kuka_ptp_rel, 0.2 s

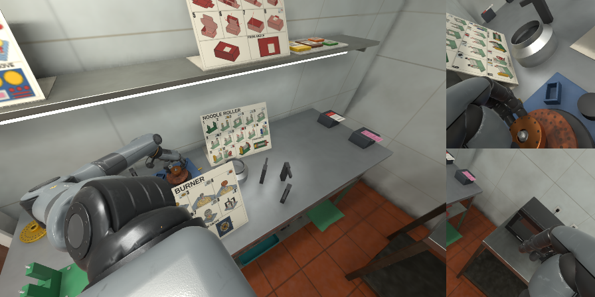R joints 45 99 -13 100 -85 83 -159, 510 -330 586, 0 0 -100, 100 0 0, 96, tips 17 -13 122, 29 106 123, 6 107 125, -18 107 121. L joints -43 50 31 87 95 -50 -56, 229 666 101, -1 1 -100, -100 10 1, 46, tips 17 -16 123, 26 -79 125, 6 -77 125, -13 -40 64. Torso joints 858. Base. Head 54 43. Camera 98 67 768, 43 60 -68, 81 -58 0

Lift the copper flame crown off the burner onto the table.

R: PTP_REL {A1 -0.45, A2 0.36, A3 0.23, A4 0.02, A5 0.32, A6 -0.28, A7 -0.13}
L: PTP_REL {A1 -1.41, A2 0.27, A3 1.22, A4 1.70, A5 0.11, A6 -0.38, A7 1.11}
L: GRIP(31.0)
L: SET_thumb({thumb_x 0.3, thumb_y -2.5, thumb_z -0.2})
L: SET_index({index_x 0.0, index_y 3.3, index_z 0.0})
L: SET_middle({middle_x 0.0, middle_y 3.2, middle_z -0.2})
L: SET_ring({ring_x 0.0, ring_y -0.1, ring_z -2.3})
